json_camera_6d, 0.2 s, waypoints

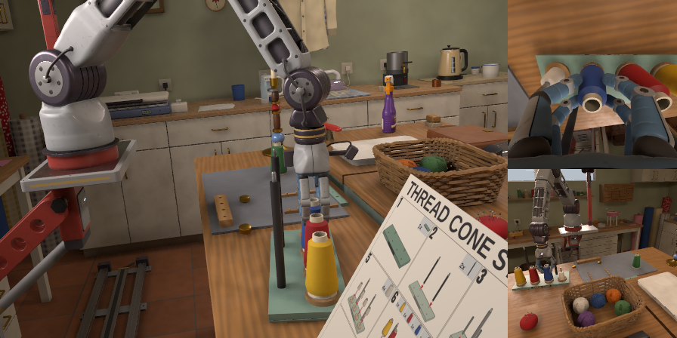R 121 90 947, 8 96 27, -3 27 -96, 28, tips 19 -21 146, 18 22 147, -18 23 146, -18 -24 147. Base. Camera 458, -8 -96 -27
{"arm": {"position": [0.121, 0.090, 0.947], "rotation": [0.996, -0.073, -0.047, -0.026, 0.271, -0.962], "gripper": 0.028, "thumb": [0.019, -0.021, 0.146], "index": [0.018, 0.022, 0.147], "middle": [-0.018, 0.023, 0.146], "ring": [-0.018, -0.024, 0.147]}, "base": [0.000, 0.000, 0.000]}

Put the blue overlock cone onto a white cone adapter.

{"arm": {"position": [0.119, 0.074, 0.943], "rotation": [0.996, -0.073, -0.047, -0.026, 0.271, -0.962], "gripper": 0.048, "thumb": [0.019, -0.032, 0.146], "index": [0.018, 0.032, 0.147], "middle": [-0.018, 0.033, 0.146], "ring": [-0.018, -0.033, 0.147]}, "base": [0.000, 0.000, 0.000]}
